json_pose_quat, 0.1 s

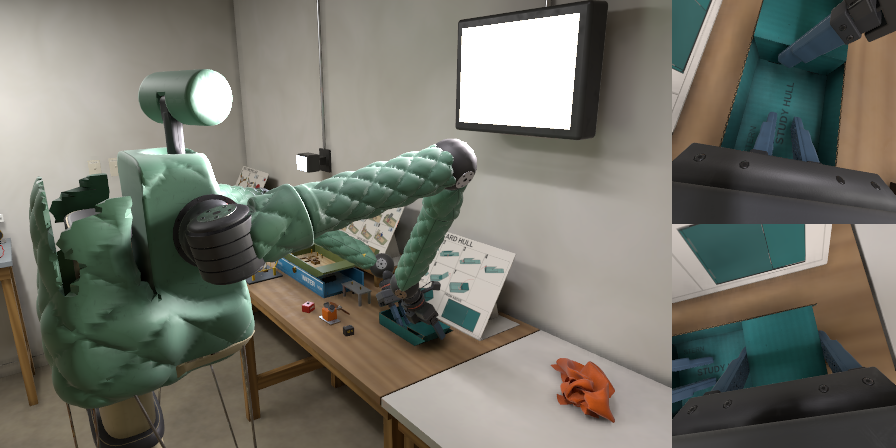R 799 1 39, 50 -2 -87, 1 -100 3, 86. L 787 129 17, 1 -58 -81, -100 -2 0, 21. Base. Camera -207 -1162 832, 48 83 -27, 86 -51 -4
{"right": {"position": [0.799, 0.001, 0.039], "rotation": [0.014, 0.966, 0.010, 0.258], "gripper": 0.086}, "left": {"position": [0.787, 0.129, 0.017], "rotation": [0.214, 0.678, -0.668, 0.219], "gripper": 0.021}, "base": [0.000, 0.000, 0.000]}

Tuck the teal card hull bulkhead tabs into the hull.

{"right": {"position": [0.800, 0.003, 0.036], "rotation": [0.049, 0.964, 0.024, 0.259], "gripper": 0.084}, "left": {"position": [0.786, 0.130, 0.008], "rotation": [0.211, 0.679, -0.669, 0.215]}}
